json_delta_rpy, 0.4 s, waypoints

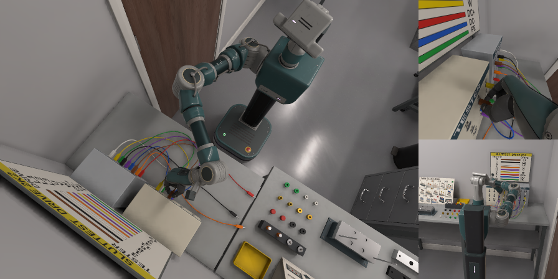R 713 -98 176, 56 7 -82, 1 -100 -8, 0, tips 17 36 124, 16 57 125, 7 45 62, -10 44 56, -22 42 51. Base. Camera 704 -1 1003, -28 -11 -95, -55 84 6

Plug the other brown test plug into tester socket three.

{"arm": {"position": {"x": -2.1, "y": 0.0, "z": 0.1}, "rotation": {"roll": 0.0, "pitch": 0.1, "yaw": 0.0}, "grip": 0.04, "thumb": {"thumb_x": 0.0, "thumb_y": -2.8, "thumb_z": 0.0}, "index": {"index_x": 0.0, "index_y": 3.4, "index_z": -0.2}, "middle": {"middle_x": 0.0, "middle_y": 0.0, "middle_z": -0.1}, "ring": {"ring_x": 0.1, "ring_y": -0.6, "ring_z": -0.2}, "little": {"little_x": -0.1, "little_y": 0.0, "little_z": -0.3}}, "base": {"forward": -0.2, "left": -0.1, "turn_left": 0.0}}
